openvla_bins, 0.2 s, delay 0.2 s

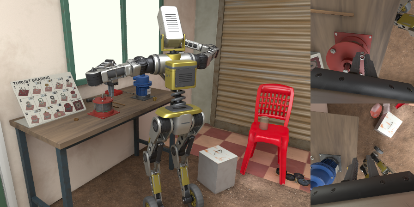R 186 -307 2036, 0 95 31, 95 9 -29, 24. L -302 -62 1682, 0 95 30, 72 22 -66, 12. Base. Camera 591, 0 -95 -31

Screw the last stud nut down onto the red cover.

128 128 128 128 128 128 55 128 132 129 128 128 128 0 128 128 128
